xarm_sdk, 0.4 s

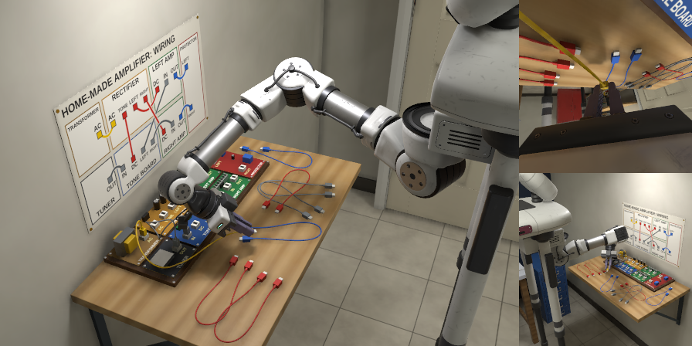R 624 67 66, -52 -45 -73, 65 -76 1, 13. Base. Camera 150 935 959, 36 -72 -59, -90 -43 -3
arm.set_servo_cartesian([623.7, 66.7, 66.3, 179.3, 43.4, 40.1])
arm.set_gripper_position(98)
base.move(0.0, 0.0, 0.0)

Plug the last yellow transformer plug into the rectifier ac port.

arm.set_servo_cartesian([687.1, 76.1, 137.4, 179.9, 19.3, 54.5])
arm.set_gripper_position(0)
